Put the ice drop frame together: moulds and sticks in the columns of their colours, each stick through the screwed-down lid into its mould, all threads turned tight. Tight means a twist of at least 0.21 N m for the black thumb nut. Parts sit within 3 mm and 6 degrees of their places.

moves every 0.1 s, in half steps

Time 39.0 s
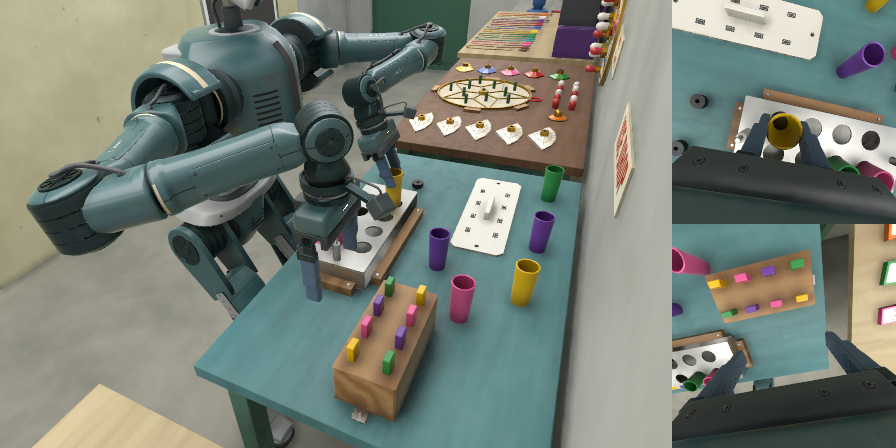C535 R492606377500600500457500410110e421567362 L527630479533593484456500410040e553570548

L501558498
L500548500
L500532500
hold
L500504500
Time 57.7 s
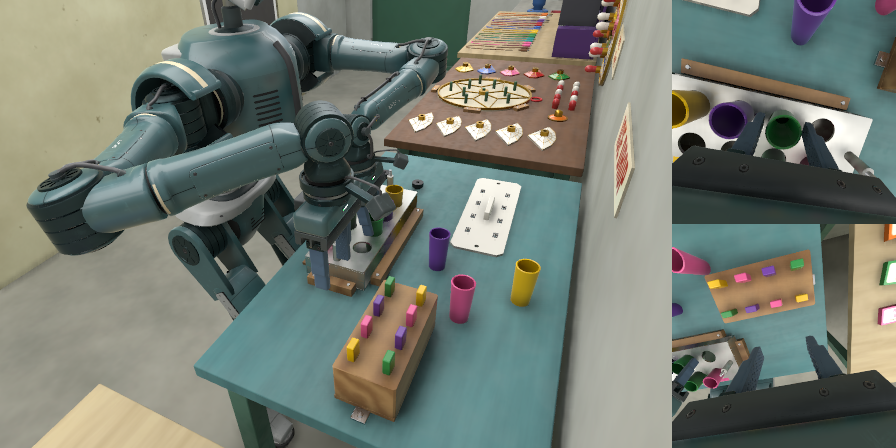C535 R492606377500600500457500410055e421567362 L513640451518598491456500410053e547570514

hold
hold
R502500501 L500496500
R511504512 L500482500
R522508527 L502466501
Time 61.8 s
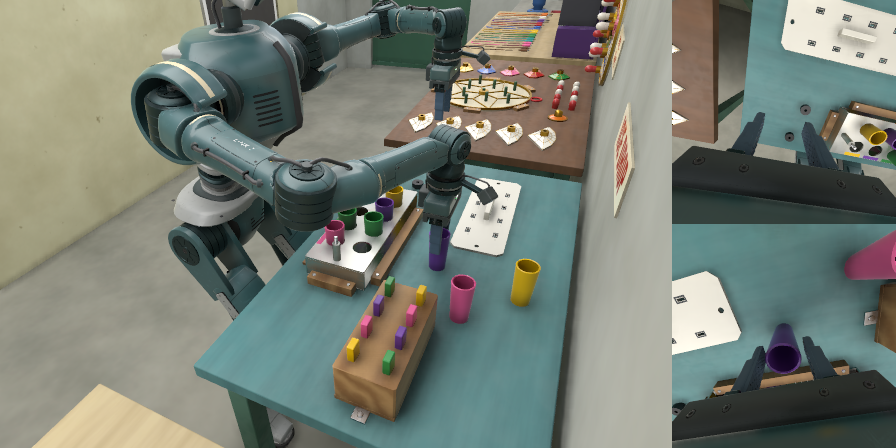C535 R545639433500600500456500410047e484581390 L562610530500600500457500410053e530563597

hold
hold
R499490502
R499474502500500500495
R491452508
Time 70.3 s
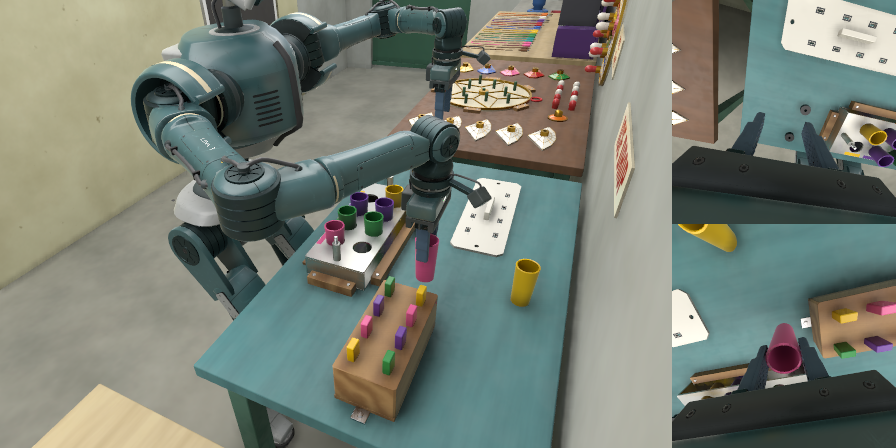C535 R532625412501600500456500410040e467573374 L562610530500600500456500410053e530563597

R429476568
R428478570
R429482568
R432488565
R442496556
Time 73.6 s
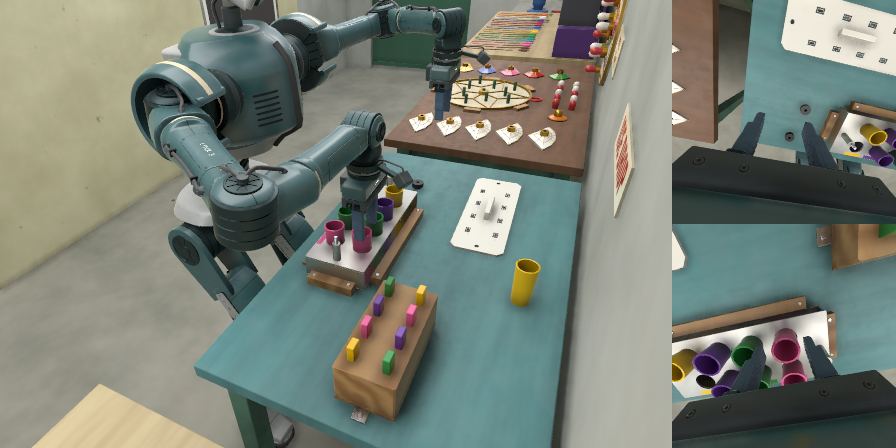C535 R509630435501600500456500410053e466576374 L562610530500600500456500410053e530563597

R582484465497500495500
R595488460497500495500
R599490458496500492500
R599492458495500490500
R602492458495500490500
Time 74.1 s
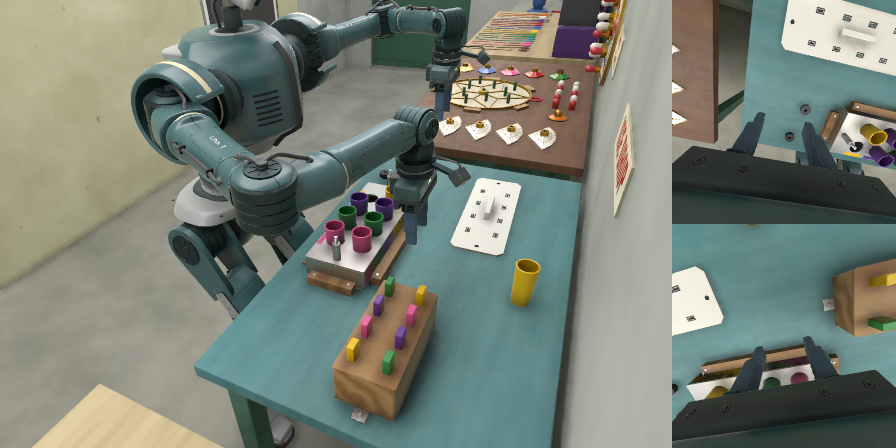C535 R534626425506600497456500410053e474573379 L562610530500600500456500410053e530563597

R600494459495500490500
R599496458495500490500
R599498458495500490500
R602500458495500490500
R602504458495500490500
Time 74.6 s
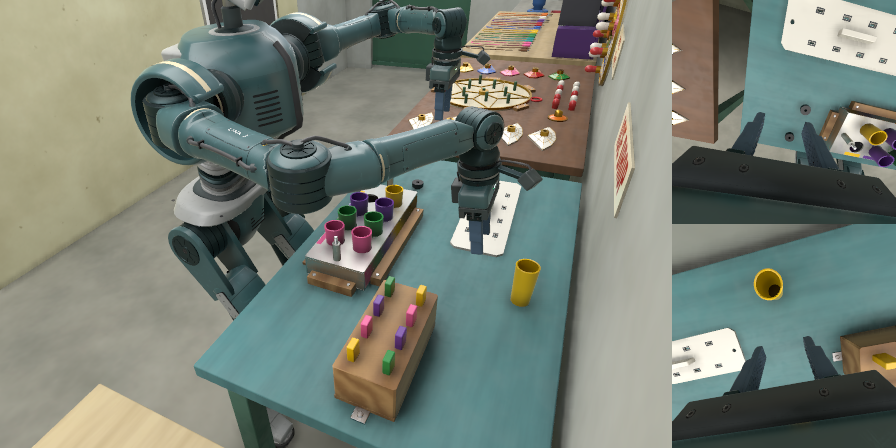C535 R562625413513599493456500410053e485572390 L562610530500600500456500410053e530563597

R592506460495500490500
R578508467
R556514477497500495500
R528522489
R510520495
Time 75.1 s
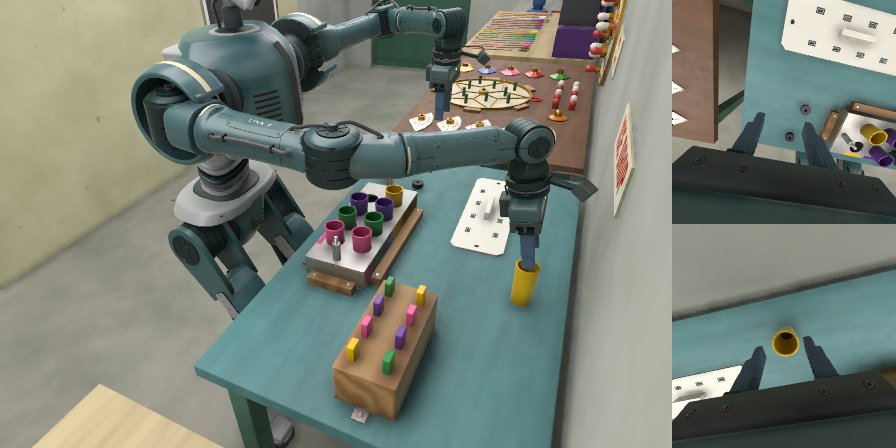C535 R579628406518598491455500410053e495573404 L562610530500600500456500410053e530563597

R504510498
hold
hold
hold
hold
R498522499
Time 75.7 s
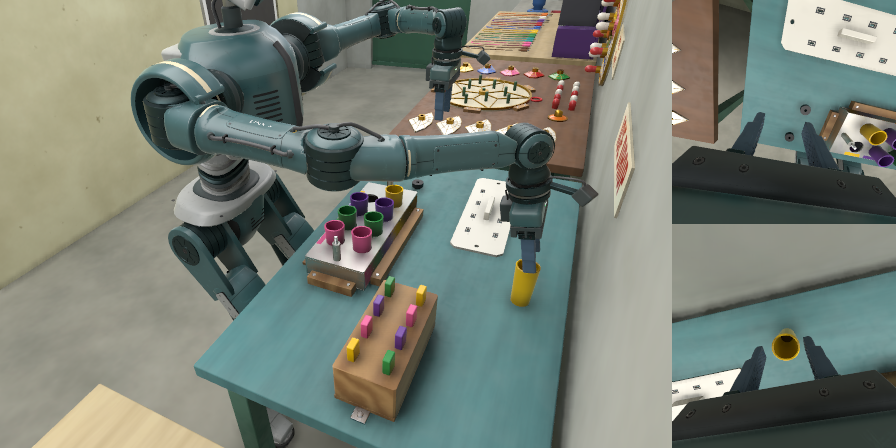C535 R580629406518598491456500410053e495574405 L562610530500600500456500410053e530563597

R498542499
R498548499
R500540500
R500522500
hold
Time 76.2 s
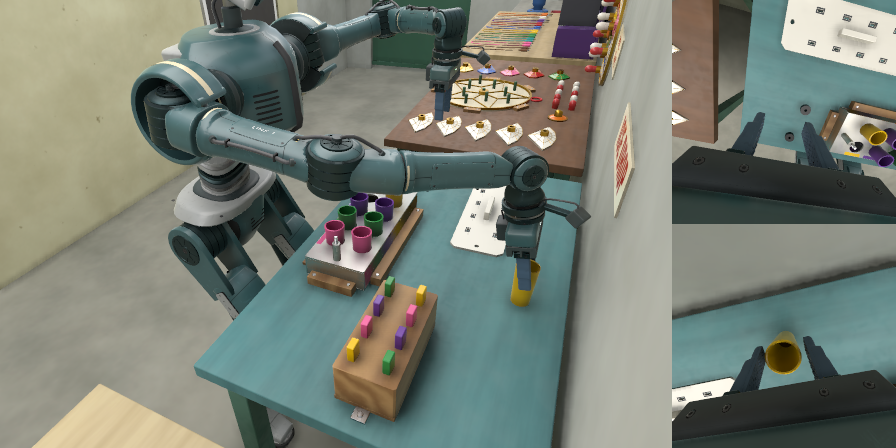C535 R579639405518598491455500410053e495579406 L562610530500600500457500410053e530563597

hold
hold
R500500500500500500484
hold
hold
hold
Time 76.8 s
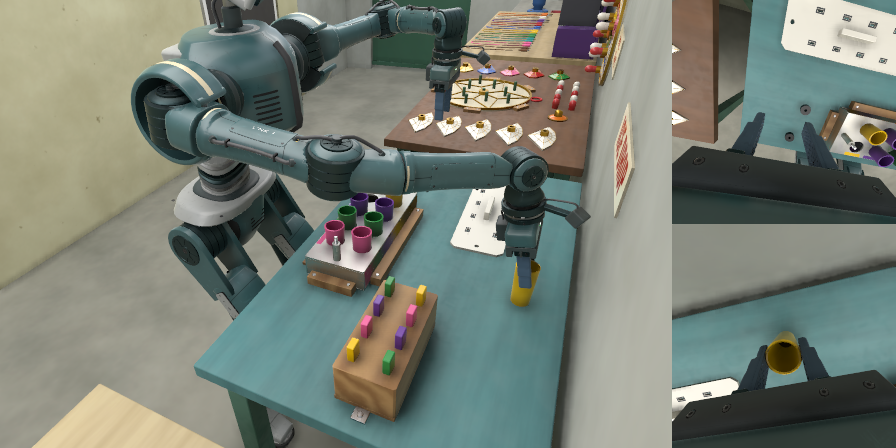C535 R579639405518598491456500410040e495579406 L562610530500600500456500410053e530563597

hold
hold
R499492502500500500497
R496480505
R484468518
R465462541
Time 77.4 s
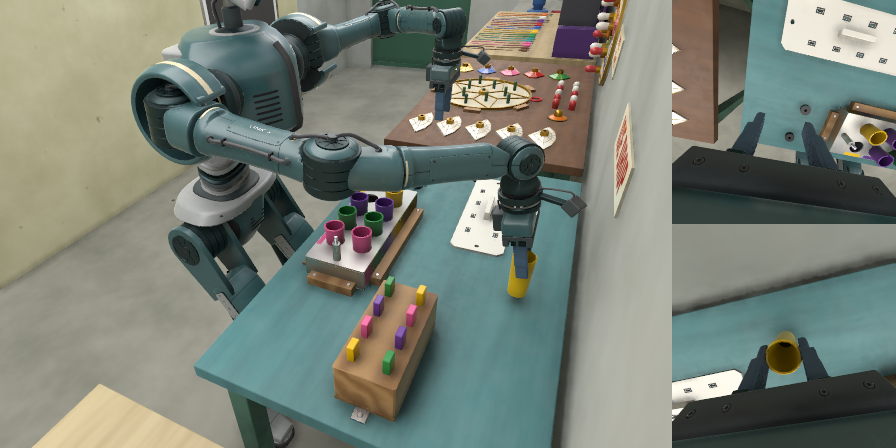C535 R577634409519598490455500410040e494577403 L562610530500600500456500410053e530563597

R451460558
R443458567502500501500
R439460574
R438462576
R437464577
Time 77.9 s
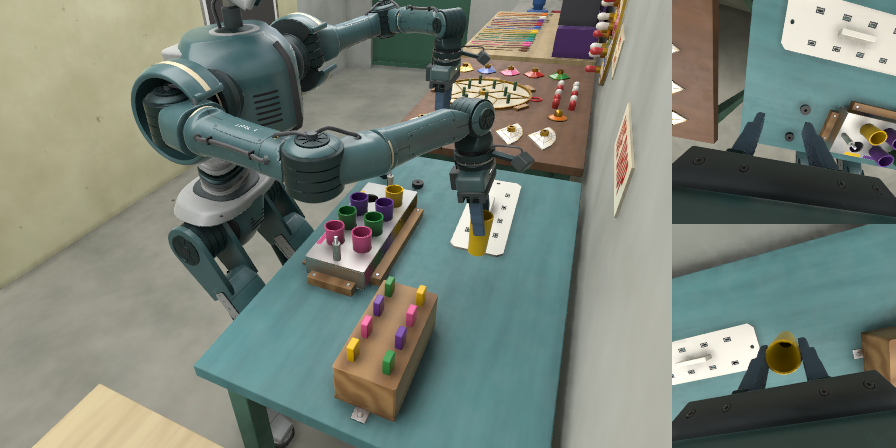C535 R561623428519598490456500410040e488571393 L562610530500600500456500410053e530563597

R438466576
R437468577
R435470579
R435470579
R435472579502500501500
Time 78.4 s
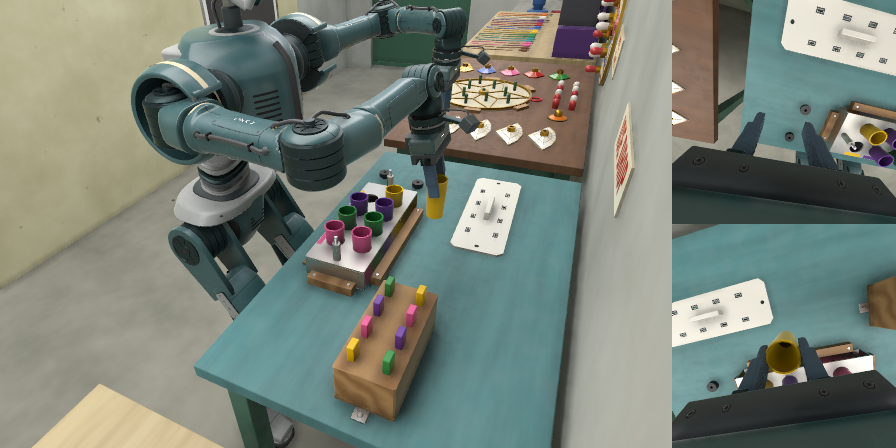C535 R543615449519598490455500410040e488567394 L562610530500600500457500410053e530563597

R435476579
R437480577
R435486579
R434490581
R434498578
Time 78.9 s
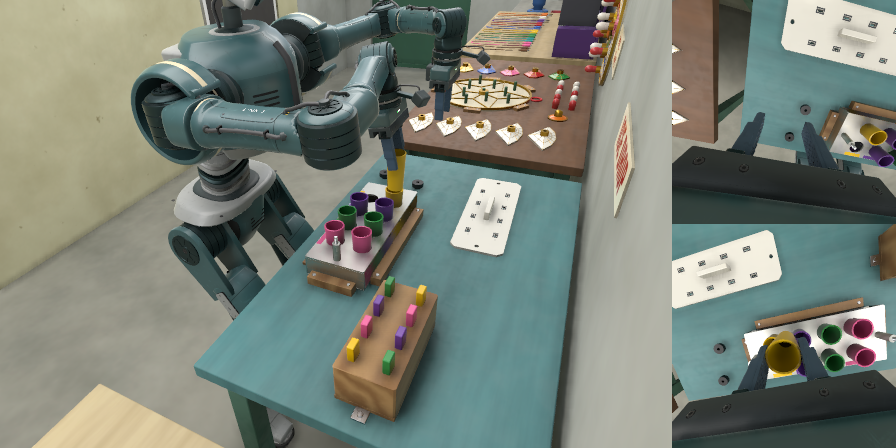C535 R526611471519598491455500410040e494564403 L562610530500600500456500410053e530563597

R435510579
R446528567
R459548549
R475552529
R490542512502500501500
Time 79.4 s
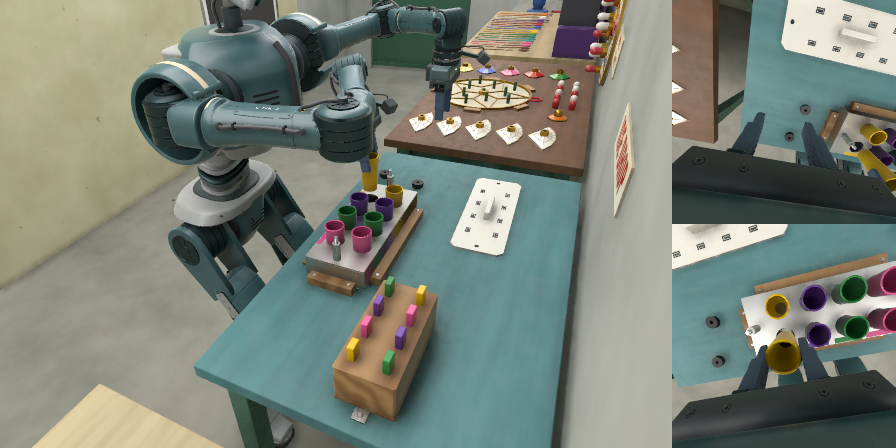C535 R514621484519598490455500410040e499567415 L562610530500600500456500410053e530563597

R499528502
hold
R500502500
hold
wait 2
R502516501
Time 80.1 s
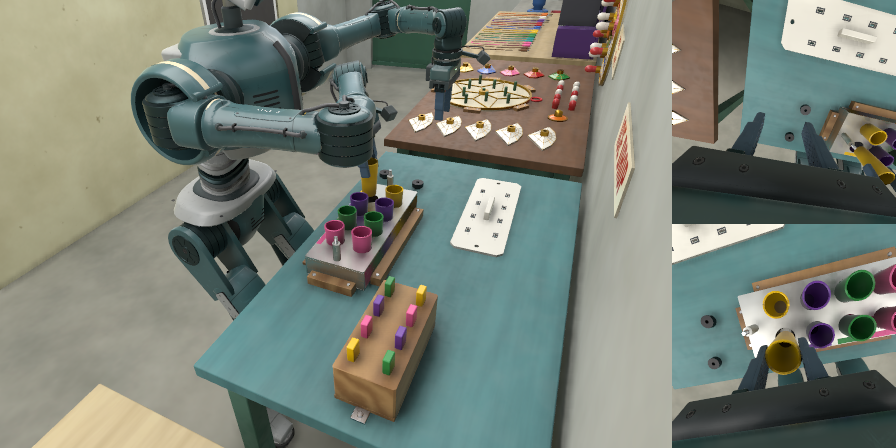C535 R514624484518598491455500410040e499569415 L562610530500600500456500410053e530563597

R503534503
R502552501
R499562502
R499550502
R499532502
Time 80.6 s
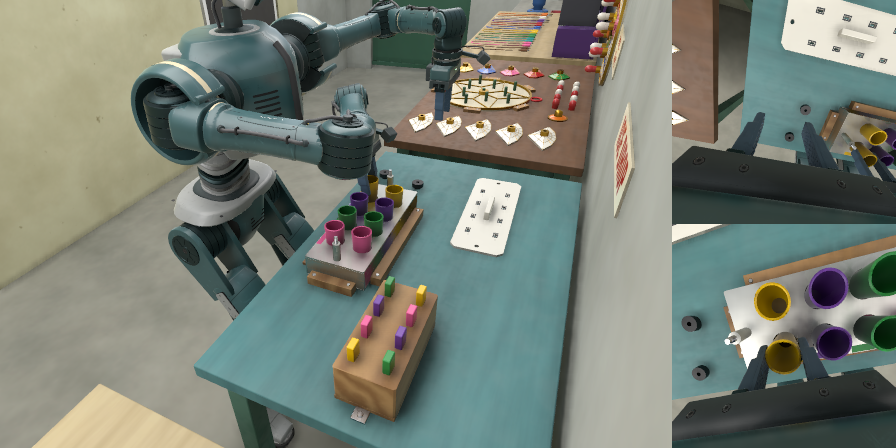C535 R514636485518598491455500411040e499576416 L562610530500600500457500410053e530563597

R500516500
hold
hold
hold
R500500500500500500513 L500500500500500500539
hold
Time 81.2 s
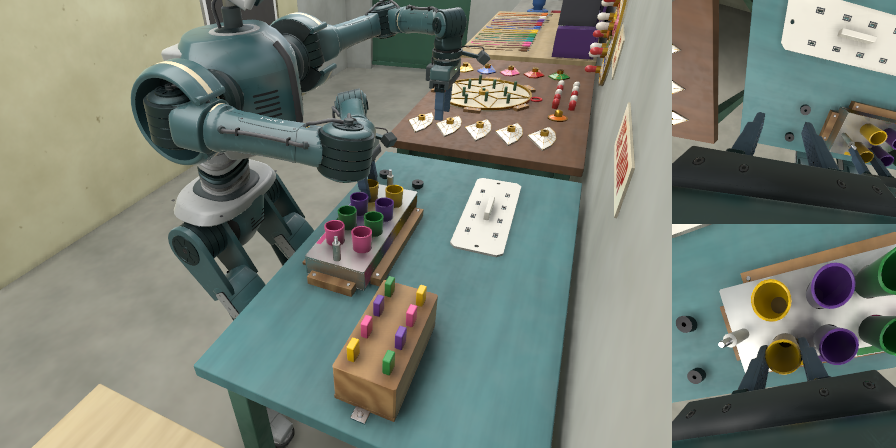C535 R514639485518598491455500410042e499577416 L562610530500600500456500410053e530563597

hold
hold
hold
hold
hold
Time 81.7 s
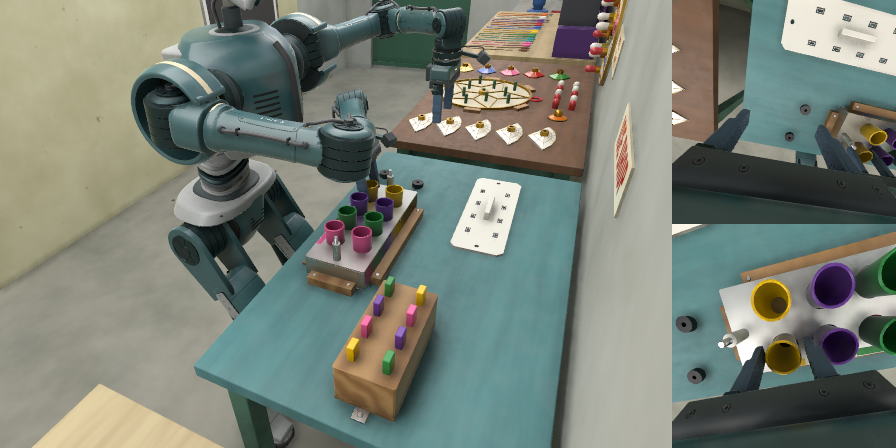C535 R514639485518598491455500410053e499577416 L562610530500600500456500410092e530563597

hold
R500488500 L505504491
R500470500 L511512478
R500460494 L521524457
R496460483 L530538437500498500500
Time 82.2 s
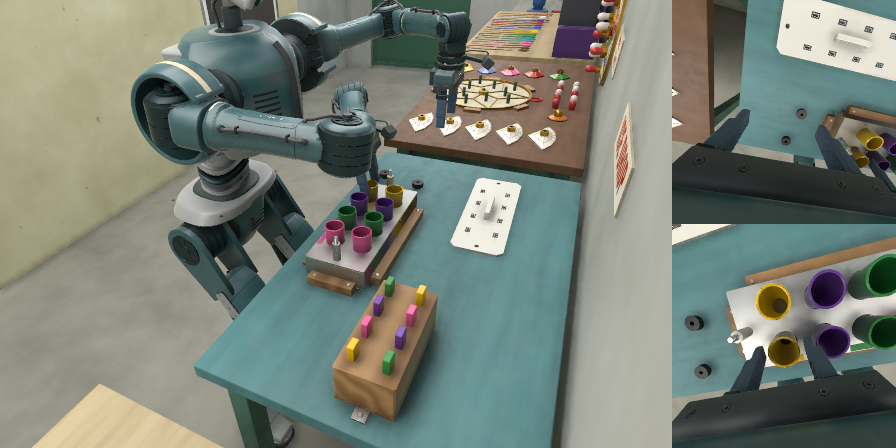C535 R514633484519598491455500410053e499574415 L565613525500600500457500410092e534563593

R491464461502500501500 L538546422
R485470432502500504500e469492429 L538550415e549502421
R478474408502500504500 L538550415e543506421
R475476400502500504500 L539550417e537512419
R475478400500500506500 L539552417
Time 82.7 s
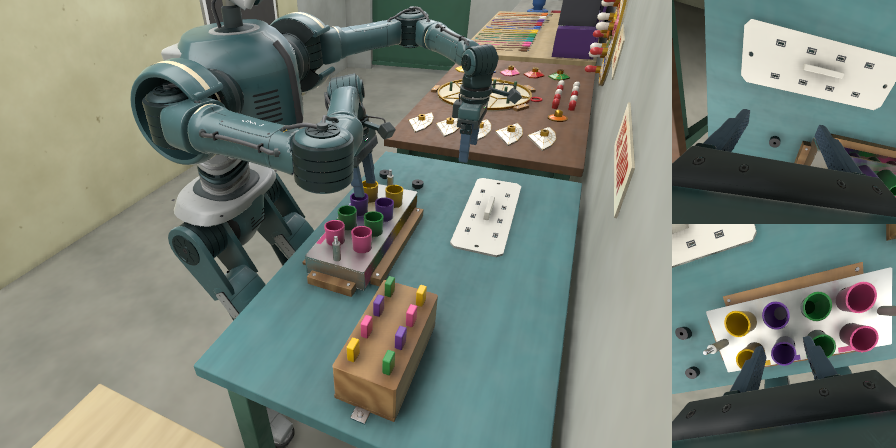C535 R510625465516598493456501410053e489570395 L575627503500600501457500410092e547565572

R475478397502500507500 L539554417
R476480396503500505500 L536554423
R475480397503500505500 L531552432498500499500
R473480399502500507500 L523544451
R474480394500500506500 L514536475
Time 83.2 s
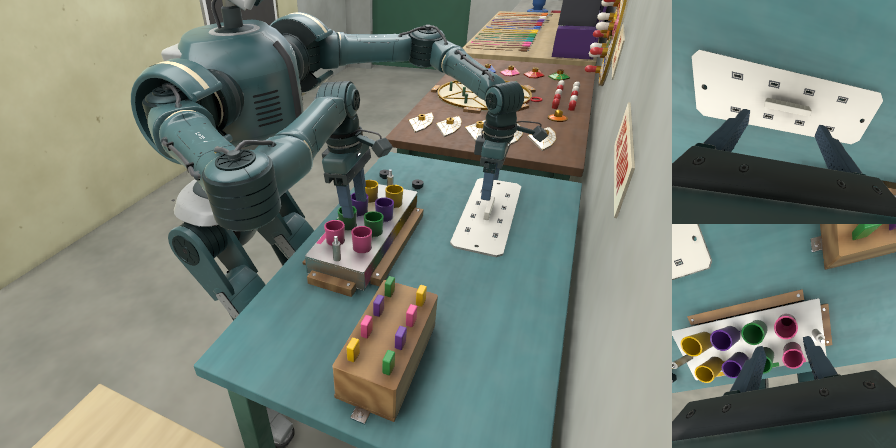C535 R503619436510599496456501410053e463568372 L584641484500600500457500410092e552572550

R474482394500500506500 L505524491
R475482397502500507500
R475482397502500507500 L500502500
R476482396500500506500
R474482394500500506500
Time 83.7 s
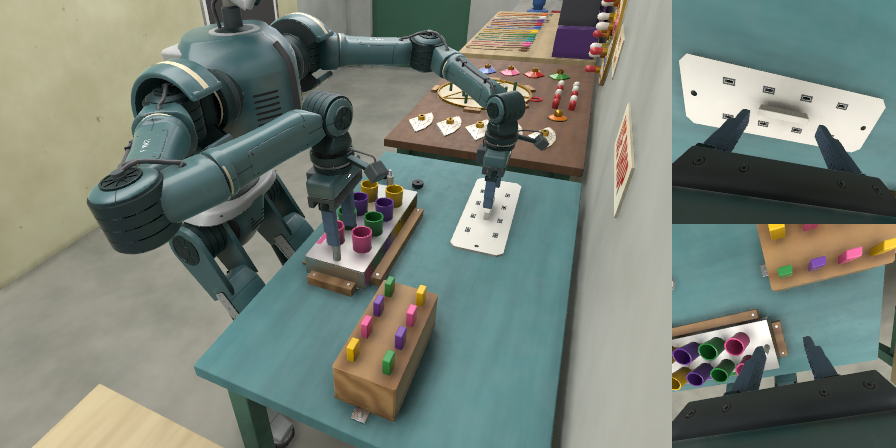C535 R495613408505600498456501410053e434567363 L585644483500600500457500410092e552574549

R474482394500500506500
R475482400500500506500
R478484405500500506500
R482488422
R487492444e475494505
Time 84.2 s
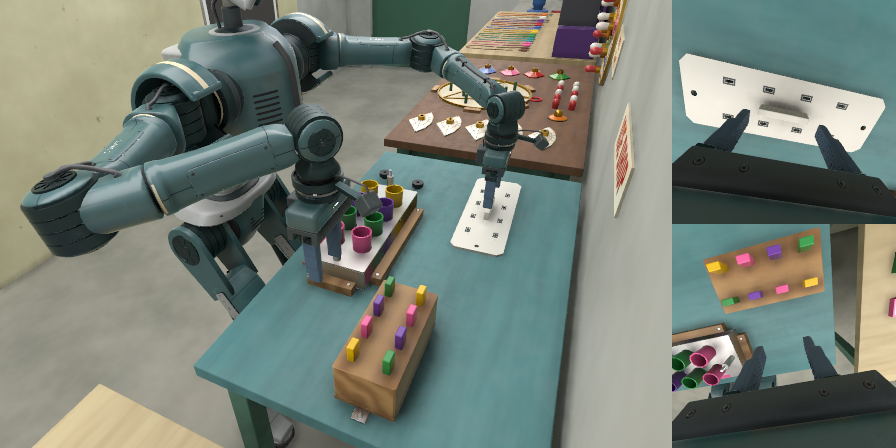C535 R489609381501600500456500410053e418567362 L585644483500600500457500410092e552574549

R492496469499500502500e487492502
hold
R501498498
hold
R500500500
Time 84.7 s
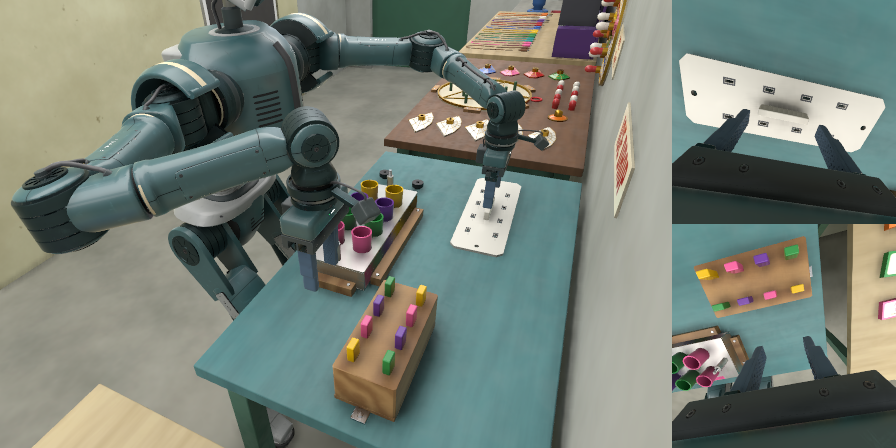C535 R488608378500600500456500410053e416566363 L585644483500600500457500410092e552574549

L500512500e500500497
L500534503e501508493
L499548502
L500548500
L501534498
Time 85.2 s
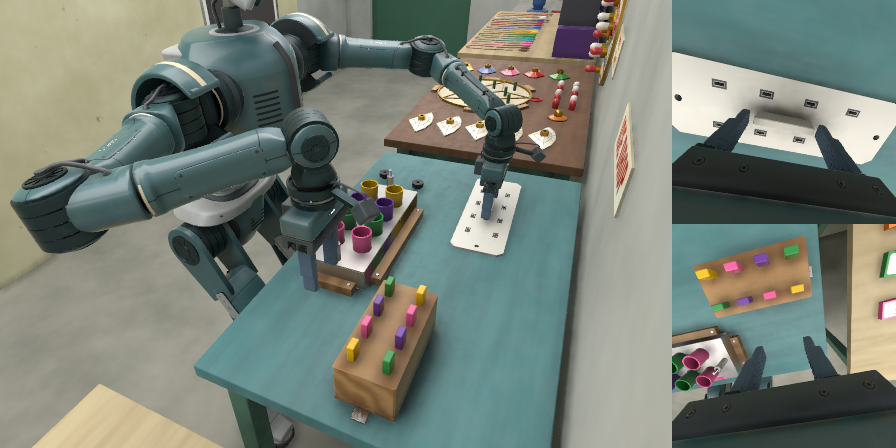C535 R488608378500600500456500410053e416566363 L585653484500600500457500409092e552577548

L500516500
hold
hold
hold
L500498500499500502481
hold
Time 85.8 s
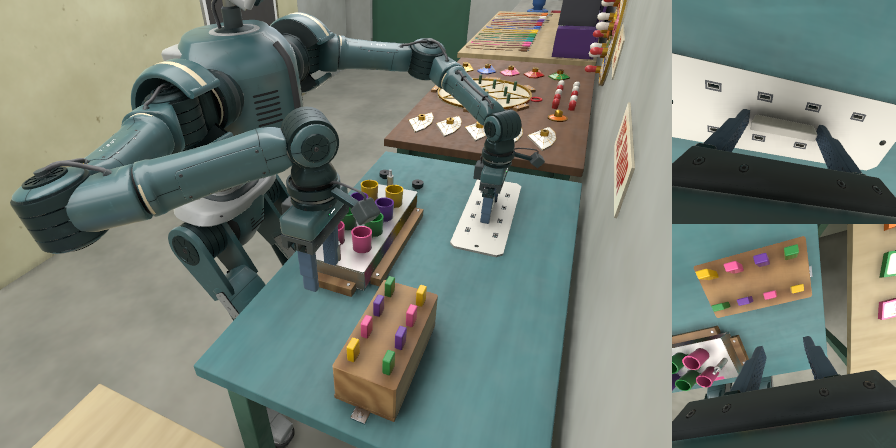C535 R488608378500600500456500410053e416566363 L585655484500600500457500410087e552578548

L500500500
hold
hold
hold
L498492499
L496474499
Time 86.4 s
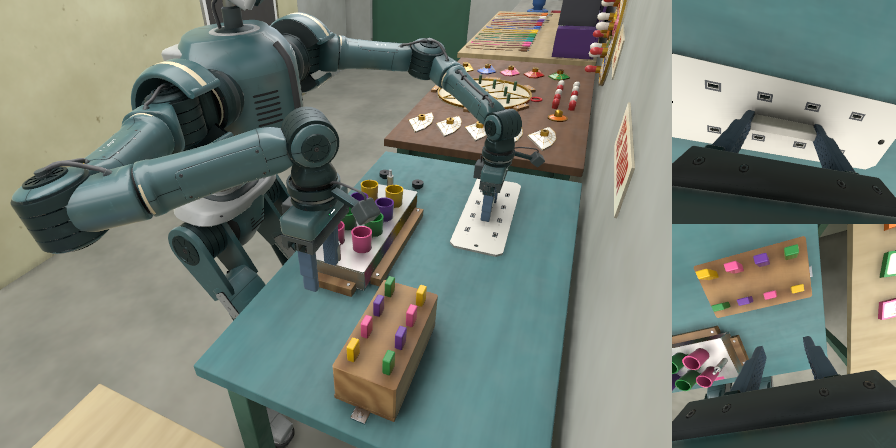C535 R488608378500600500456500410053e416566363 L585654484500600500457500410080e552578548

L481454494
L455438488501500498500
L432434484
L419440481e501466511
L413450479500502500500e500472503
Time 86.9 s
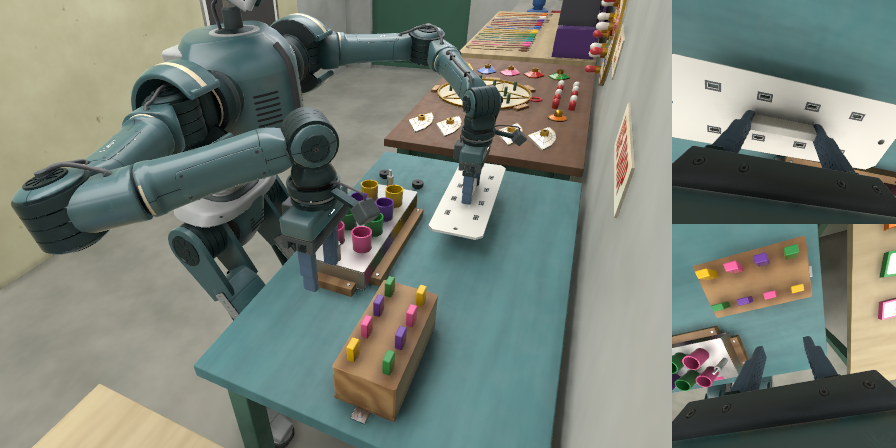C535 R488608378500600500456500410053e416566363 L569638479501600500457500410080e552571551

L409456478e502478494
L407458476e500476487
L406462475
L406464475502502501500
L404466477
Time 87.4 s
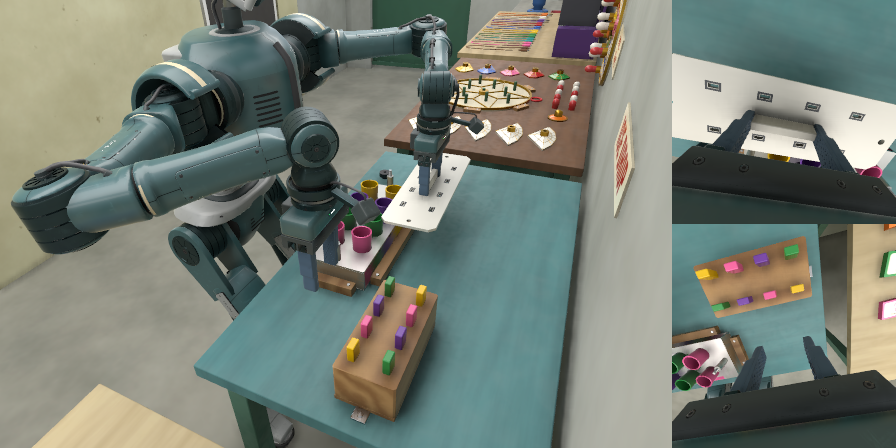C535 R488608378500600500456500410053e416566363 L543627472500600500456500410080e553565546

L404470477500502500500
L403474475
L401478474500502500500
L404482474e492482438
L414492477e489488438
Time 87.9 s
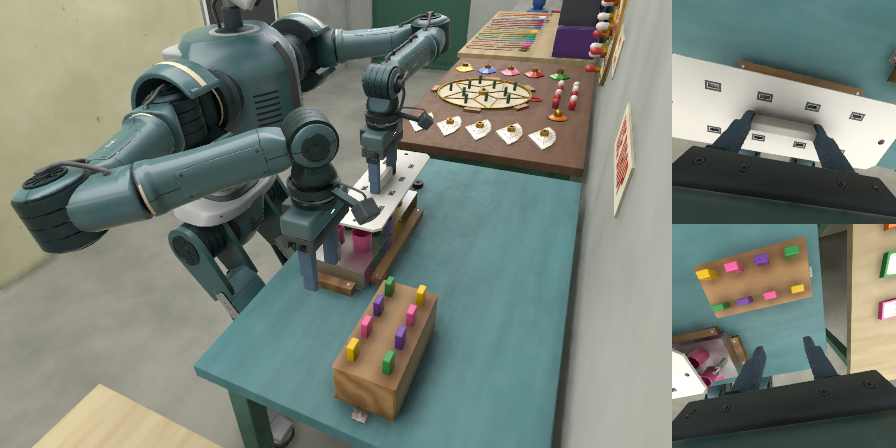C535 R488608377500600500456500410053e416566363 L516621464500600500455500411080e552561532

L433506483e489496448
L458518488
L483524496
L497522500
hold
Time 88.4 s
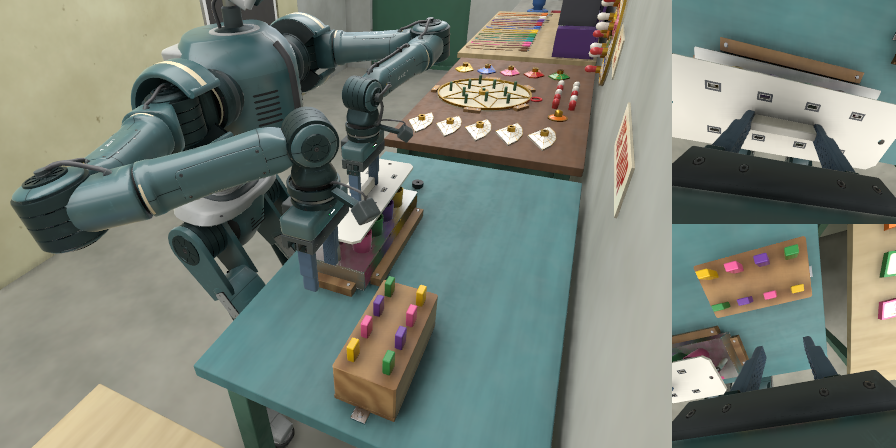C535 R488608378500600500456500410053e416566363 L509626462500600500455500411080e550562524

hold
hold
hold
L500500500
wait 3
L500500500
L501504498
L501508498
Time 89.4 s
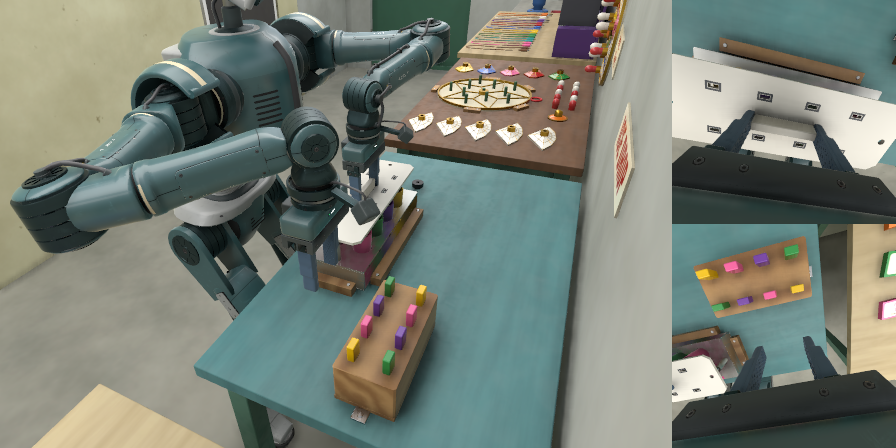C535 R488608378500600500456500410053e416566363 L509626462500600500455500411080e550563524

L500510500
L500510500
L500508500
L500508500
L498508499
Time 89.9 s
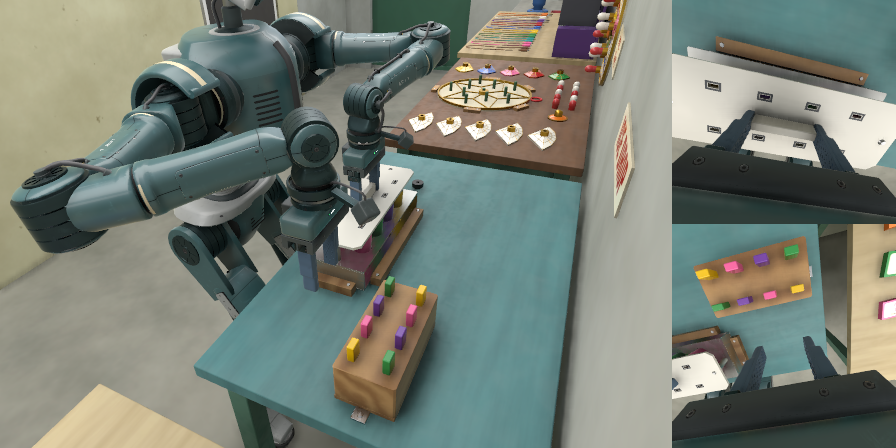C535 R488608378500600500456500410053e416566363 L509629462500600500455500411080e550564524

L500508500
L500508500
L500508500
hold
hold
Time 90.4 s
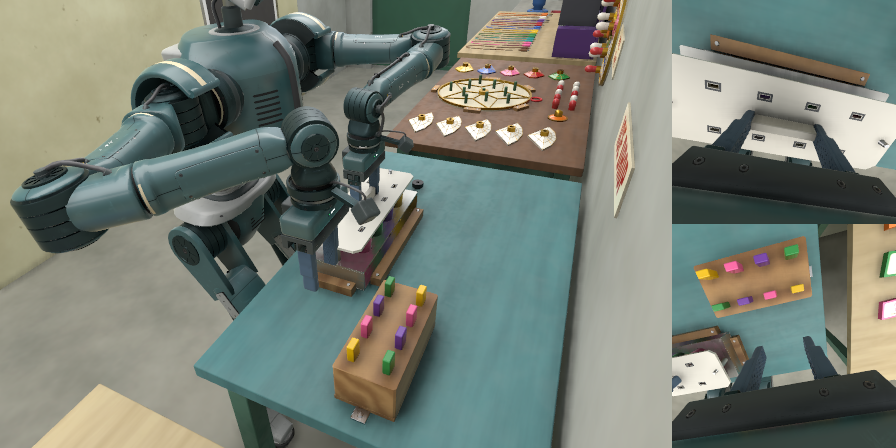C535 R488608378500600500456500410053e416566363 L509631462499600499455499411080e550566524

hold
L500502503503500497510
L500502503503500497508
hold
hold
L500488500
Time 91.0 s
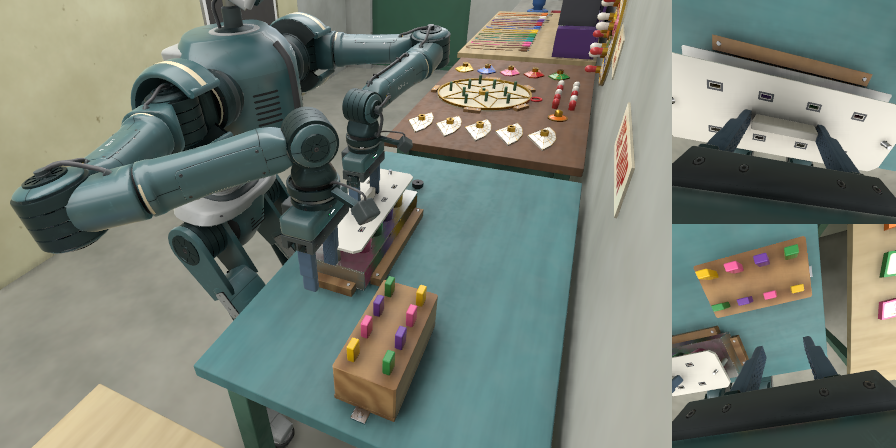C535 R488608378500600500456500410053e416566363 L509632462501600500455500411088e550566523

L500470500
L505462507
L514464520500496500500
L529472543500490500500
L547480569500486500500
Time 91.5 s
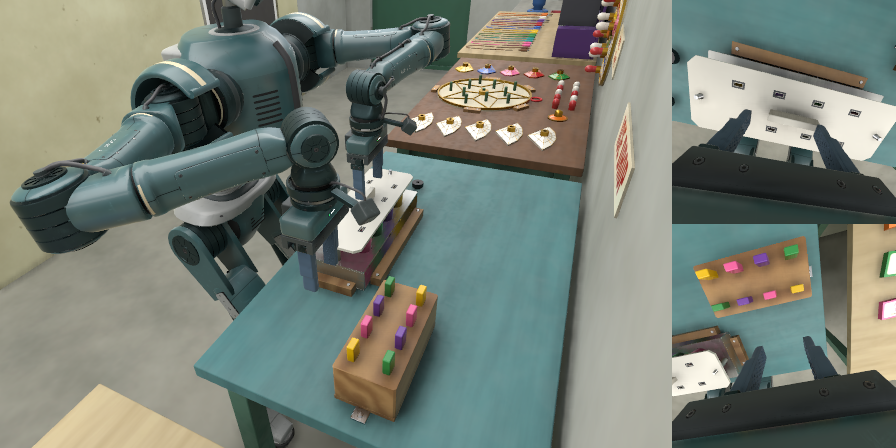C535 R488608377500600500456500410053e416566363 L512623467501600500458501409088e551561530

L559490585499482502500
L563496590499478502500e500498626
L563502590500476500500e488500619
L563508590503476500500e479506614
L561516589502476501500e471514614
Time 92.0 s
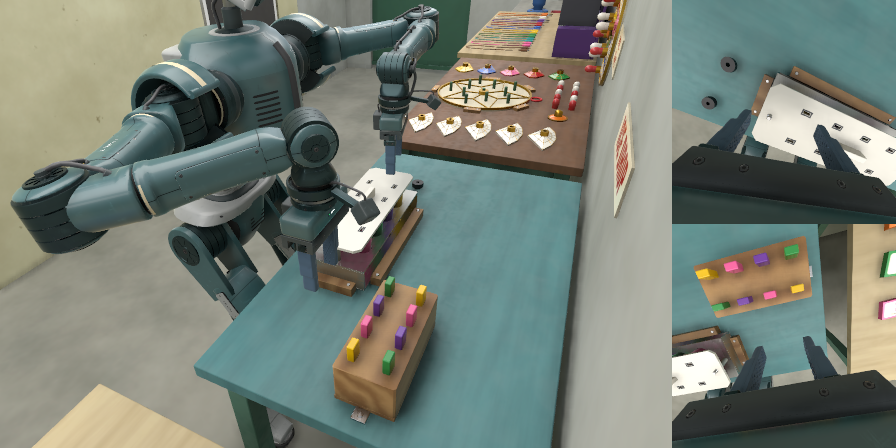C535 R488608378500600500456500410053e416566363 L529622491500600500478500403088e550562563

L563524590500474500500e461518614
L559534585500476500500e457520600
L555546578500476500500e456522583
L546562566500478500500
L535576548500482500500
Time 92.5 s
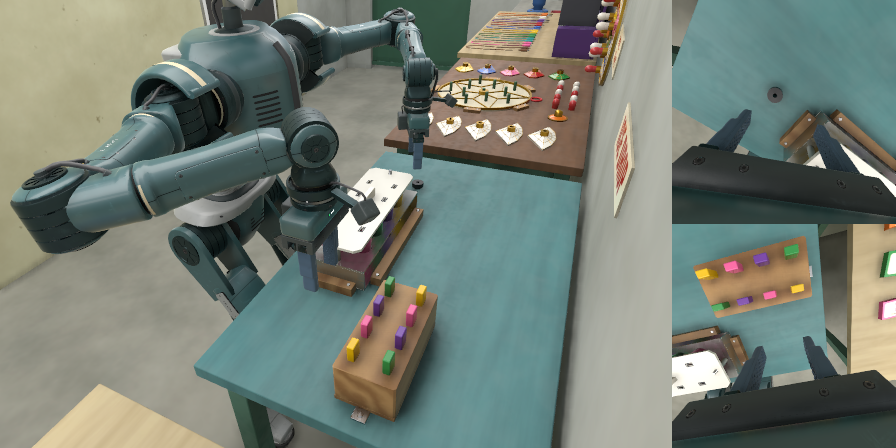C535 R488608378500600500456500410053e416566363 L544634514500600499501499400088e538568588

L524570528501488498500
L511554512501494498500
L502532501500496500500
L498512499
hold
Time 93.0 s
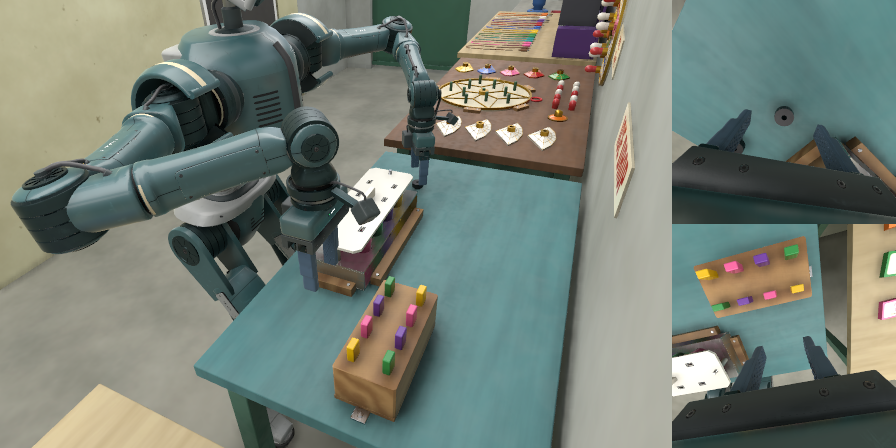C535 R488608378500600500456500410053e416566363 L547646518500600500507500400088e537572590

hold
hold
hold
L498518499500500500460
L498536499500500500460
L498540499500500500460
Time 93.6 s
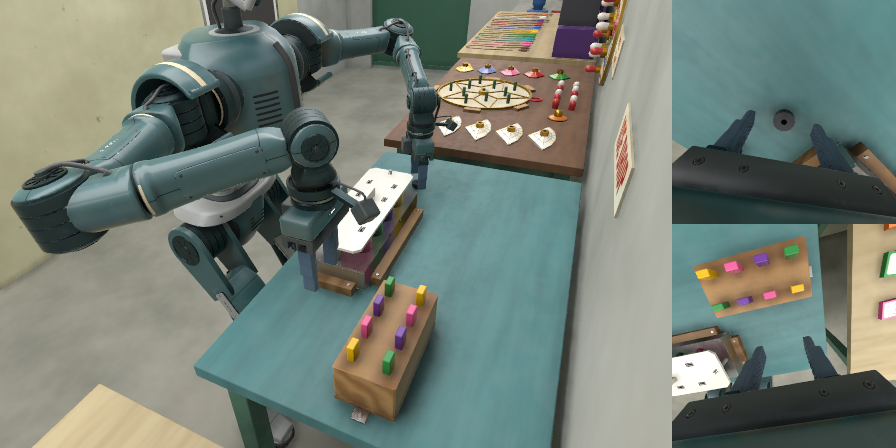C535 R488608378500600500456500410053e416566363 L547651518500600500507500400073e537573589

L500534500500500500466
L501520498
hold
hold
hold
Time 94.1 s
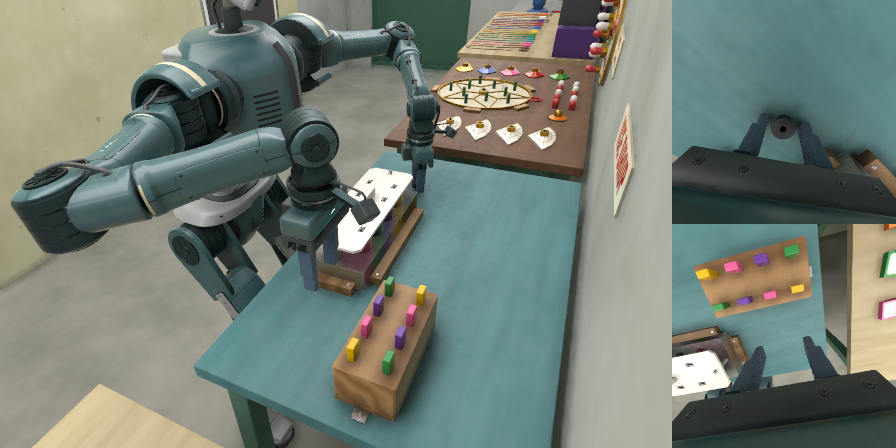C535 R488608378500600500456500410053e416566363 L547655518500600500507500400044e538575588

L499500502500500500481
hold
L500500500
hold
L500496500
